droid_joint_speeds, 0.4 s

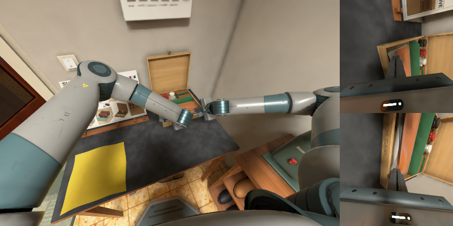R joints 84 62 -110 122 -154 52 -11, 651 -312 39, 70 10 -71, 70 10 70, 2. L joints 96 -9 -121 99 51 -82 40, 623 -117 39, 69 10 -71, 71 10 70, 3. Torso joints 607. Head -11 46. Camera 134 -19 593, 68 -14 -72, -20 -98 0

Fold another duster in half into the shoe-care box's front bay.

[0.00, 0.00, 0.00, 0.00, 0.00, 0.00, 0.00, 1.00, -0.01, 0.01, 0.01, 0.01, -0.01, -0.02, -0.01, 1.00, 0.000, 0.00, 0.00]
